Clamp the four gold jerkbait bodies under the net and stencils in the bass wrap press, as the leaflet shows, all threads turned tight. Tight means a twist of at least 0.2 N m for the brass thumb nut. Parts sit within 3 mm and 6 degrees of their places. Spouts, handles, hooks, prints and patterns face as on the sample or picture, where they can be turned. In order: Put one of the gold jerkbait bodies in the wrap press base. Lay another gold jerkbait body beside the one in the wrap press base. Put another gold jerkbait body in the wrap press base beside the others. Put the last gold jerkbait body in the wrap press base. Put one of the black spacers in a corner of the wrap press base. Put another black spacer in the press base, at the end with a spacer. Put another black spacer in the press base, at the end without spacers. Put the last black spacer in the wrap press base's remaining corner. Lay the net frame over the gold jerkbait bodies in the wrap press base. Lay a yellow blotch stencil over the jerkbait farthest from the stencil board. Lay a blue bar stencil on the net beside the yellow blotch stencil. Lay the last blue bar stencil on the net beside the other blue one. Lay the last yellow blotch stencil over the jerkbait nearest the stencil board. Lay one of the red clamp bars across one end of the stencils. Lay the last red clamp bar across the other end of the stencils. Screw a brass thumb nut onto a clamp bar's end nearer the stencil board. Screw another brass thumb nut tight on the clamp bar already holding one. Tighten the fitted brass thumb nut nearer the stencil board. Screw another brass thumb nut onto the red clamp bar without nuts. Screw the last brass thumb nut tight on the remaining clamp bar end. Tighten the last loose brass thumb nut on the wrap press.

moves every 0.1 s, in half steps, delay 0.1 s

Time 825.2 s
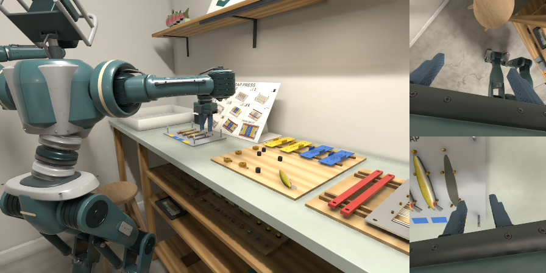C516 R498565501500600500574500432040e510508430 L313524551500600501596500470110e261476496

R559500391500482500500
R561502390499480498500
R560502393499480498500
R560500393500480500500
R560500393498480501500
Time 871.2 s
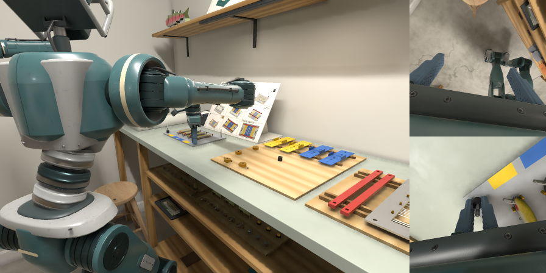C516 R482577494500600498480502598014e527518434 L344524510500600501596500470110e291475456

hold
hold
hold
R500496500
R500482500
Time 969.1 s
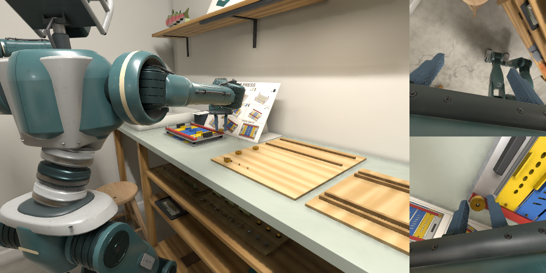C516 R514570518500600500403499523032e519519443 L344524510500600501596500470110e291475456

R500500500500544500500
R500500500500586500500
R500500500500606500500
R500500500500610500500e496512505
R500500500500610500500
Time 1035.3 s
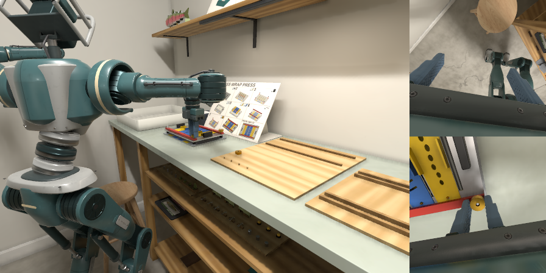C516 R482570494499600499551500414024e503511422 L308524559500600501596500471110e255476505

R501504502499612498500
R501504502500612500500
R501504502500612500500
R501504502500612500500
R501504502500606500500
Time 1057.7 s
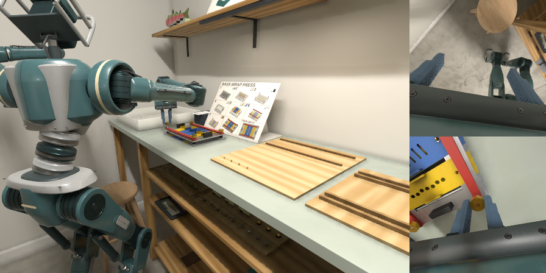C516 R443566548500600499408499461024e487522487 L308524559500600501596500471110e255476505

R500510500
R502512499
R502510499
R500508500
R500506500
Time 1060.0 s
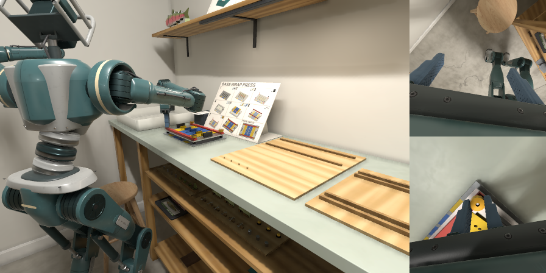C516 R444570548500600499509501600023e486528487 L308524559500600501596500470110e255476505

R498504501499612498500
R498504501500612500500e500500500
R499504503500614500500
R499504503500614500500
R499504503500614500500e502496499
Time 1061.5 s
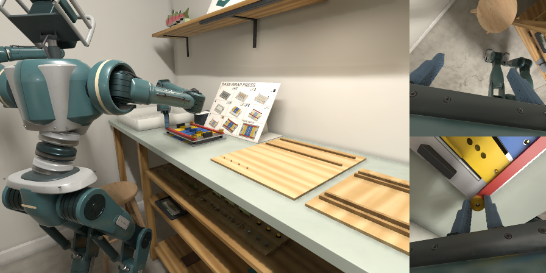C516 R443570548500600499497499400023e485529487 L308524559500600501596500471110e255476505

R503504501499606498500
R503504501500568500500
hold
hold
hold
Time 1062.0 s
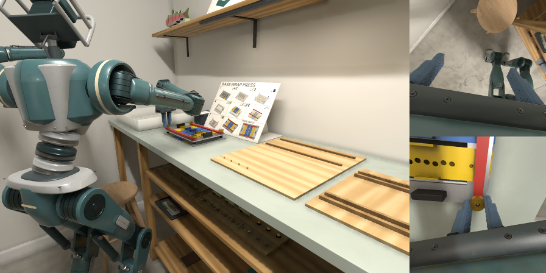C516 R443570548499600499441499419023e484532487 L308524559500600501596500471110e255476505

R500500500
hold
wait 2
R502502499500456500510
R502502499500410500509
R500502500500390500500
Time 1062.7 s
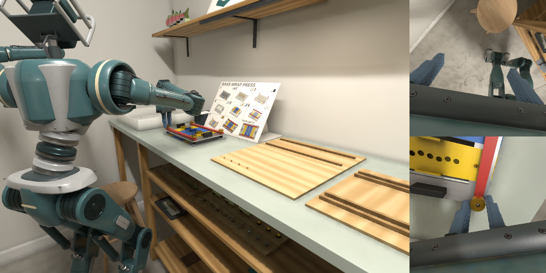C516 R444570548500600499459499409031e484531487 L308524559500600501596500470110e255476505

R498500501500388500500
R501500502500388500500
R500500500500390500500
R500500500501390502500
R500500500501388502500
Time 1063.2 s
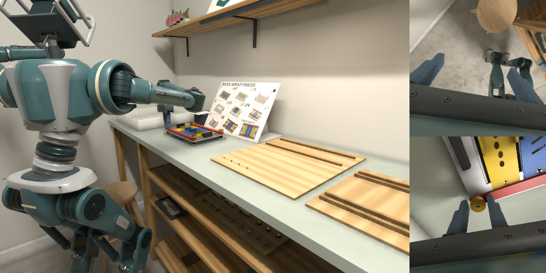C516 R443570548500600499557499418032e485528487 L308524559500600501596500470110e255476505

R500500500500388500500
R500500500500388500500
R500500500500388500500
R500500500500390500500
R500500500500390500500
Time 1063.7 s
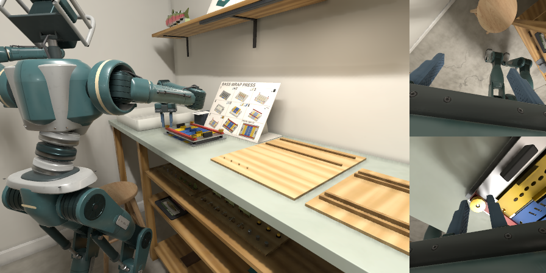C516 R443570548500600499600500506032e486526487 L308524559500600501596500470110e255476505

R500498500498388501500
R500498500498388501500
R500500500501388502500
R500500500501388502500
R500500500500388500500
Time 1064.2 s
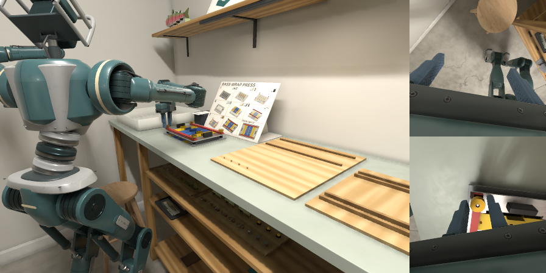C516 R444570548500600499547501588032e487523487 L308524559500600501596500470110e255476505

R500500500500390500500
R500500500500390500500
R500500500500388500500
R500500500498388501500
R500500500499388503500
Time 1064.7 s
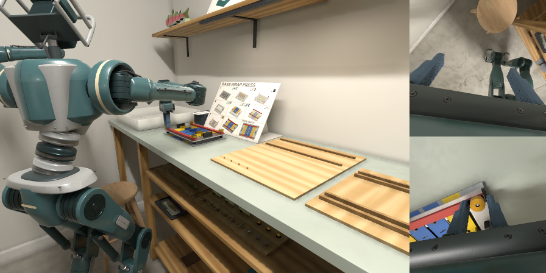C516 R443570548500600499449501586032e487522487 L308524559500600501596500470110e255476505

R498500501501388502500
R500500500500388500500
R500500500500390500500
R500500500500390500500
R500500500500396500500
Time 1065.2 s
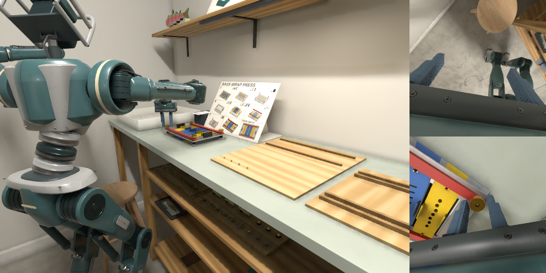C516 R443570548500600499400500501032e487520487 L308524559500600501596500471110e255476505

R500500500500434500500
R500500500500476500500
R500500500500496500500
hold
R500500500500508500480
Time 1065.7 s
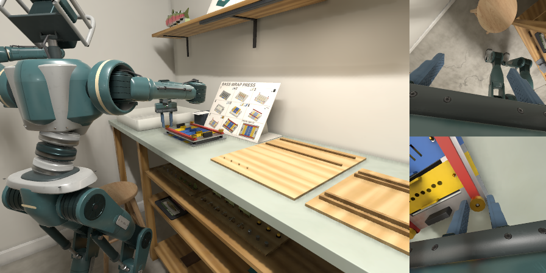C516 R443570548500600499408500462032e488519487 L308524559500600501596500470110e255476505

R500500500500546500500
R500500500500586500500
R500500500500606500500
R500500500500612500500
R500500500500612500500
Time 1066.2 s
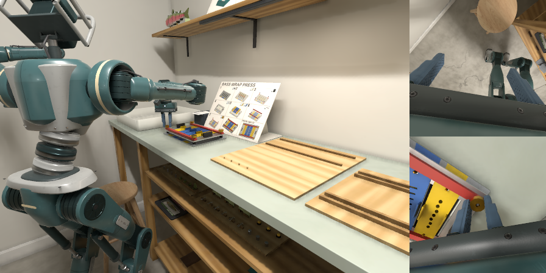C516 R444570548500600499403500523023e487520487 L308524559500600501596500470110e255476505

R500500500500612500500
R500500500499612498500
R500500500499612498500
R498500501500610500500
R498500501500610500500
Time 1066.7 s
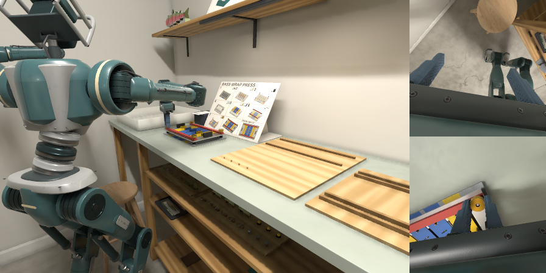C516 R444570548500600499470501595023e487522487 L308524559500600501596500470110e255476505

R498500501500612500500
R498500501500612500500
R498500501499612498500
R498500501499612498500
R499500503500610500500e500500500
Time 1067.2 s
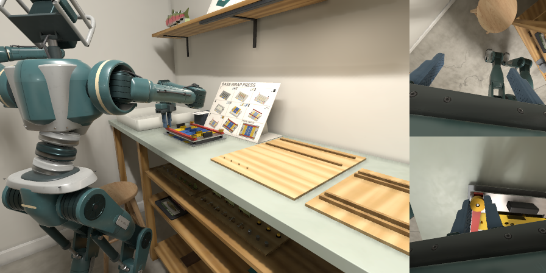C516 R444570548500600499566501575023e487524487 L308524559500600501596500470110e255476505

R499500503502610499500
R499500503502612499500
R499500503500612500500
R501500502500612500500
R501500502501612497500
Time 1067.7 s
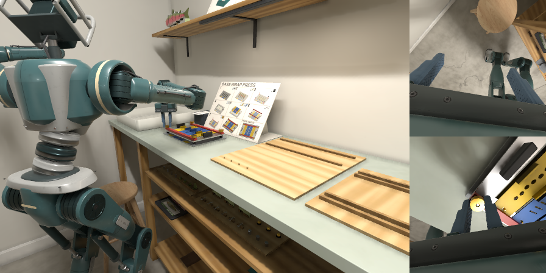C516 R443570548499600499599500483023e486526487 L308524559500600501596500471110e255476505

R501500502501612497500
R501500502499612498500
R501500502499612498500
R501500502499612498500
R501500502499610498500
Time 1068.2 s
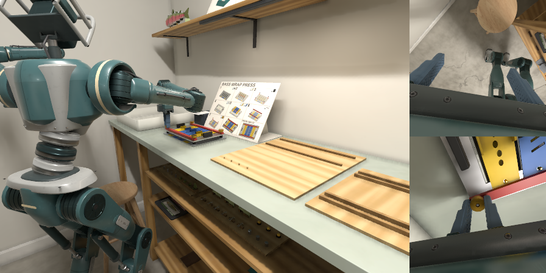C516 R443570548499600499537499407023e486528487 L308524559500600501596500471110e255476505

R501500502499610498500
R501500502499612498500
R501500502499606498500
R501500502500566500500
R500500500500524500500
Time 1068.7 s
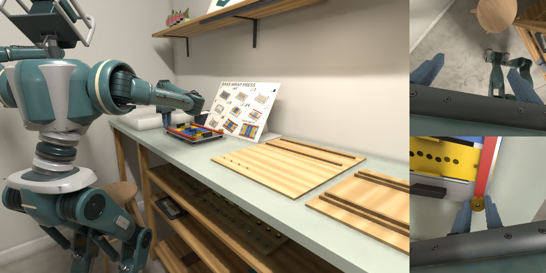C516 R443570548499600499444499417023e484531487 L308524559500600501596500470110e255476505

hold
hold
R500500500500454500510
R500500500500410500509
R501500502500390500500
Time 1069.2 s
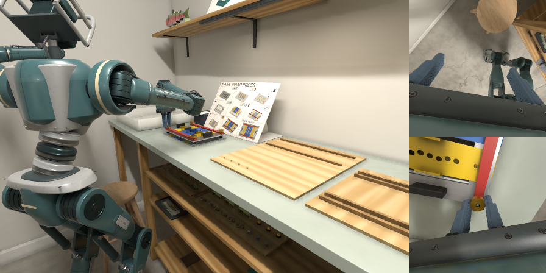C516 R443570548500600499460499408029e484531487 L308524559500600501596500471110e255476505

R501500502500388500500
R500500500501388502500
R499500498501388502500
R500498500500388500500
R500500500500388500500
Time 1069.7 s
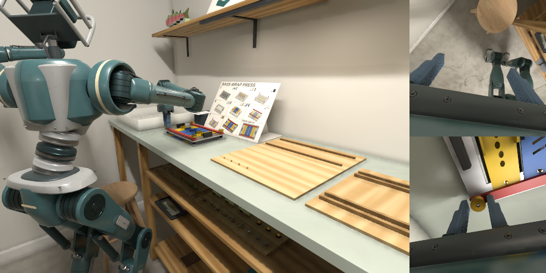C516 R443570548500600499558499418032e486528487 L308524559500600501596500470110e255476505

R500500500501390502500
R500500500501390502500
R500500500500388500500
R500500500500388500500
R500500500500390500500
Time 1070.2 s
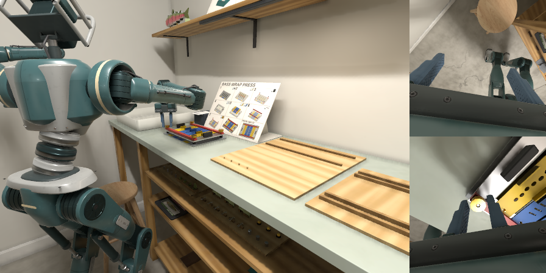C516 R443570548500600499600500507032e486526487 L308524559500600501596500471110e255476505

R500498500500390500500
R500500500500388500500
R500500500498388501500
R500500500499388503500
R500500500501388502500
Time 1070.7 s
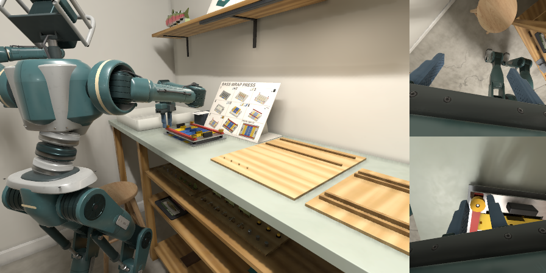C516 R443570548500600498546501589032e487523487 L308524559500600501596500471110e255476505

R502500499500388500500
R500500500500390500500
R498500501501390502500
R500500500501388502500
R500500500500388500500
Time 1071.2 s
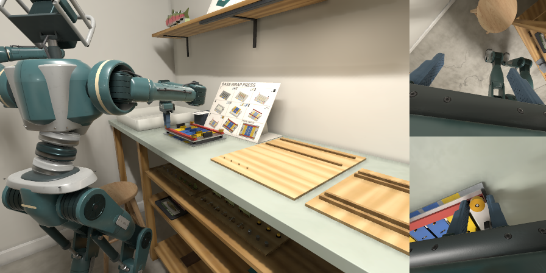C516 R443570548499600499448500586032e487522487 L308524559500600501596500471110e255476505

R500500500500388500500
R500498500500388500500
R500500500500390500500
R500500500500390500500
R500500500500396500500
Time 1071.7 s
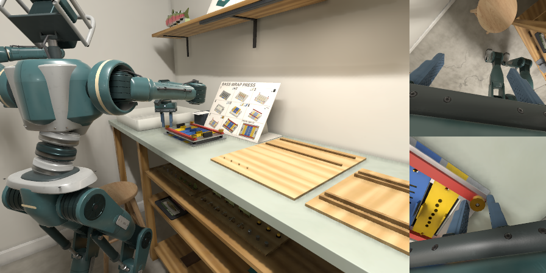C516 R443570548500600499400500500032e488520487 L308524559500600501596500471110e255476505

R500500500500434500500
R500500500500474500500
hold
hold
R500500500500548500480
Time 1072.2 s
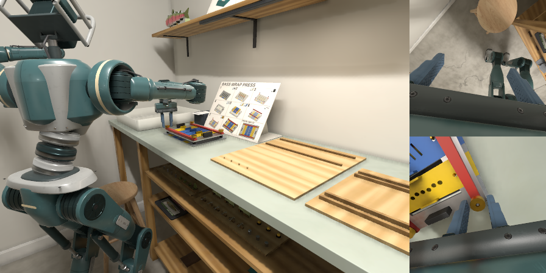C516 R444570548500600499408500461032e488519487 L308524559500600501596500470110e255476505

R500500500500592500500
R500500500500610500500
R500500500500612500500
R500500500500612500500
R500500500500612500500
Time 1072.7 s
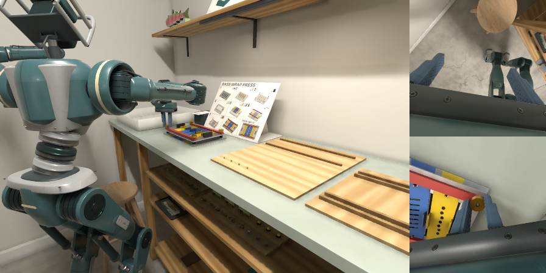C516 R444570548500600499410500543023e487521487 L308524559500600501596500470110e255476505

R500500500499612498500
R500500500499612498500
R498500501500612500500
R498500501500612500500
R498500501500610500500
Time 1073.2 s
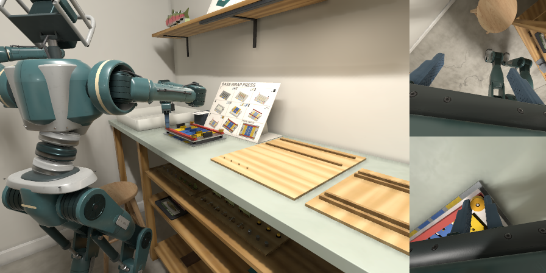C516 R444570548500600499490501599023e487523487 L308524559500600501596500470110e255476505

R498500501500610500500e500500500
R498500501500612500500
R498500501499612498500
R499500503499612498500
R499500503500612500500
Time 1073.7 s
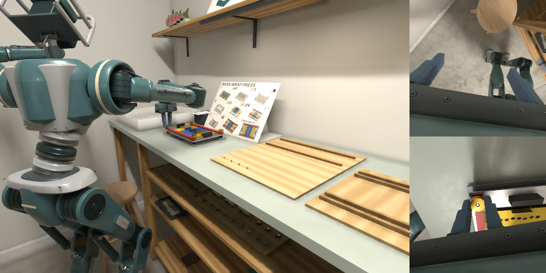C516 R444570548500600498579501561023e487524487 L308524559500600501596500470110e255476505

R499500503502612499500
R501500502502612499500
R501500502502612499500
R501500502501612497500
R501500502499612498500
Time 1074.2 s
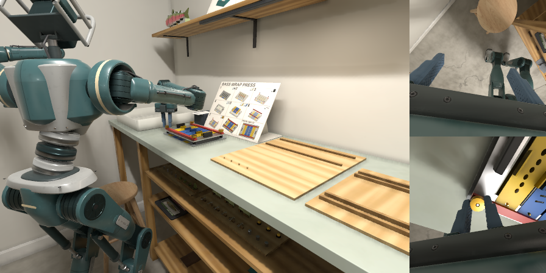C516 R443570548499600499593500463023e486526486 L308524559500600501596500471110e255476505

R501500502499612498500
R501500502499612498500
R501500502499612498500
R501500502499612498500
R501500502499610498500
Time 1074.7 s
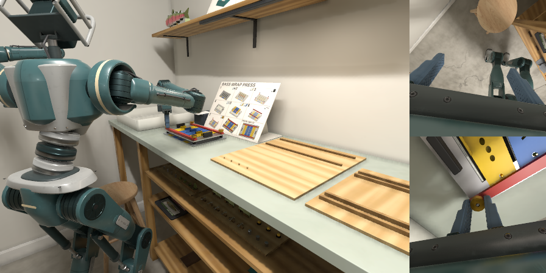C516 R443570548499600499516499401023e485529486 L308524559500600501596500471110e255476505

R501500502499610498500
R501500502499604498500
R501500502499568498500
hold
R500500500500504500500
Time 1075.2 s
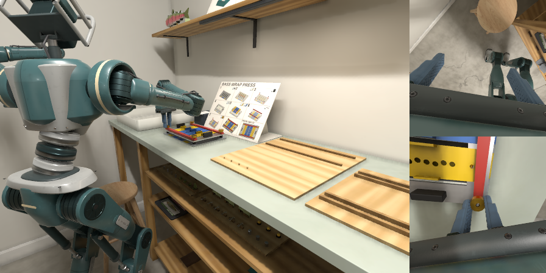C516 R443570548500600499440499420023e484532487 L308524559500600501596500470110e255476505

hold
R500500500500492500510
R500500500500454500500
R500500500500412500500
R500500500500392500500
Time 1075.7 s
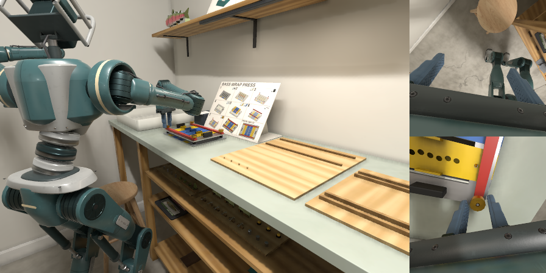C516 R443570548500600499460499409033e484531487 L308524559500600501596500471110e255476505

R500500500501390502500
R501500502501390502500
R502500499500388500500
R500500500500388500500
R500500500500388500500
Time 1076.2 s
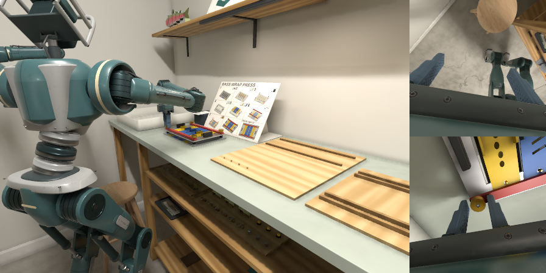C516 R444570548500600499557499418033e486528487 L308524559500600501596500470110e255476505

R500500500500388500500
R500498500500388500500
R500500500499388503500
R500500500499390503500
R500500500500390500500
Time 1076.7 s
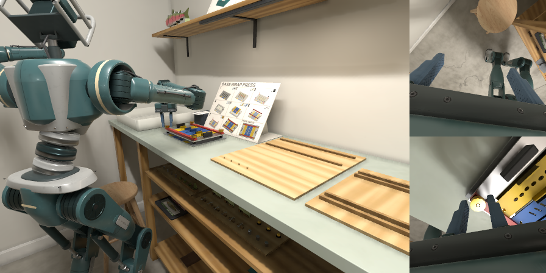C516 R443570548499600499600501506033e486526487 L308524559500600501596500471110e255476505

R500500500500388500500
R500500500501388502500
R500500500501388502500
R500500500500388500500
R500500500500388500500
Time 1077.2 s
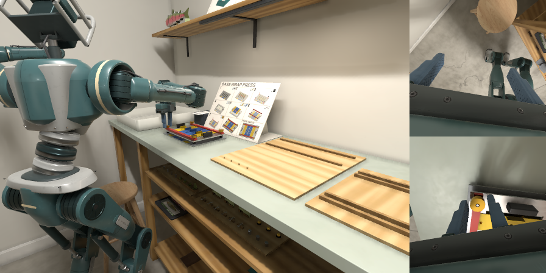C516 R443570548500600499546501589033e487523487 L308524559500600501596500470110e255476505

R500500500500388500500
R500500500500390500500
R500498500501390502500
R500498500499388503500
R500500500500388500500
